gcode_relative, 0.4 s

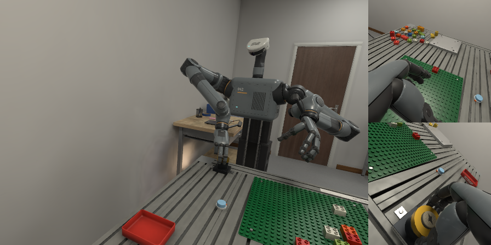R 495 17 60, -1 0 -100, 91 42 -1, 53, tips 16 10 124, 27 81 124, 6 78 124, -14 42 56. L 512 290 201, 44 -51 -73, -65 -75 13, 96, tips 17 13 122, 29 -106 123, 6 -107 125, -18 -107 121. Base. Camera 1311 361 426, -79 -56 -23, -59 81 6

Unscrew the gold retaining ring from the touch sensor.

T1 G91 G1 X0.9 Y-0.3 Z-0.2 A-0.5 B-0.2 C-41.5 S67.5
T1 M100 (thumb) 0.0 -4.5 0.0
T1 M100 (index) 1.2 9.0 0.1
T1 M100 (middle) 0.0 8.8 0.2
T1 M100 (ring) -0.1 -2.0 6.7
